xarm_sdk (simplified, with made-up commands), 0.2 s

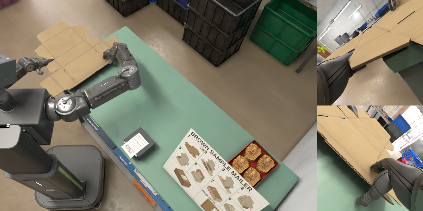R 553 -326 815, -1 -2 -100, 67 74 -2, 81, tips 13 -7 103, 17 90 104, 2 91 105, -10 90 102, -23 87 86. L 576 34 738, 16 -23 -96, -77 58 -26, 24, tips 46 -87 62, 22 -118 85, 4 -129 86, -15 -122 82, -34 -103 72. Base. Camera -458 -537 2084, 48 -5 -88, -4 -100 4
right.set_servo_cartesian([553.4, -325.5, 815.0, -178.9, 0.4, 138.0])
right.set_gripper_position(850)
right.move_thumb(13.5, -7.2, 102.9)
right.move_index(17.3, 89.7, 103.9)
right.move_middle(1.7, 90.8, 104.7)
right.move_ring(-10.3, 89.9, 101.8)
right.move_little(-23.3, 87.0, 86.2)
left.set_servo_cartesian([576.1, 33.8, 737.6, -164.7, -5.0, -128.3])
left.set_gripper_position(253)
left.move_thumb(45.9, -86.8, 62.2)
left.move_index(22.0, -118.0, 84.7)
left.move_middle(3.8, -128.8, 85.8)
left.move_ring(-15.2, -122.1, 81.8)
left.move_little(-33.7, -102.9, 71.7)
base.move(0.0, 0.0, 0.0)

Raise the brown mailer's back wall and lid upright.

right.set_servo_cartesian([551.0, -330.6, 803.9, -176.6, 0.0, 137.5])
right.set_gripper_position(731)
right.move_thumb(14.0, -6.2, 103.2)
right.move_index(18.0, 89.1, 104.0)
right.move_middle(1.7, 66.3, 106.6)
right.move_ring(-10.3, 89.8, 101.9)
right.move_little(-23.5, 88.1, 85.4)
left.set_servo_cartesian([576.8, 33.2, 737.1, -164.8, -4.8, -128.3])
left.set_gripper_position(254)
left.move_thumb(45.6, -87.4, 62.7)
left.move_index(22.2, -120.1, 81.5)
left.move_middle(3.8, -128.9, 85.7)
left.move_ring(-15.0, -122.1, 81.8)
base.move(-0.1, 0.1, 0.0)
